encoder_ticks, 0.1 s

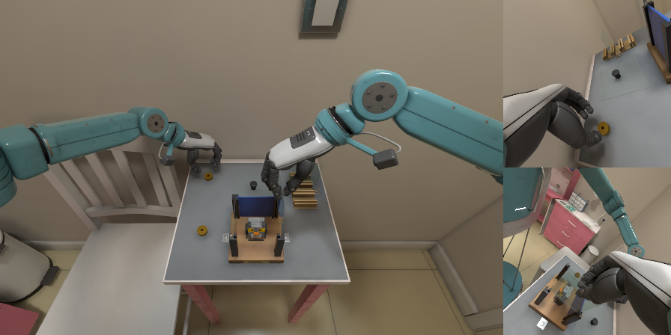R joints 80 40 -69 108 101 -68 -26, 426 -61 198, -9 6 -99, -1 100 6, 0, tips 15 42 124, 23 54 125, 6 54 125. L joints 87 30 -99 67 103 -37 -27, 620 135 57, 0 0 -100, -58 82 0, 35, tips 15 -22 124, 24 -72 125, 7 -71 125. Torso joints 265. Base. Head 0 48. Camera 164 0 556, 67 0 -74, 0 -100 0
2960,2499,1265,3280,3193,1276,1751,0,15,42,124,23,54,125,6,54,125,3042,2393,918,2807,3224,1625,1737,35,15,-22,124,24,-72,125,7,-71,125,265,0,0,2048,2048,2594

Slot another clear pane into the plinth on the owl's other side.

2955,2496,1263,3272,3191,1277,1743,0,18,62,115,22,44,120,5,45,120,3042,2393,918,2806,3224,1624,1736,35,15,-22,124,24,-72,125,7,-72,125,265,0,0,2048,2049,2594
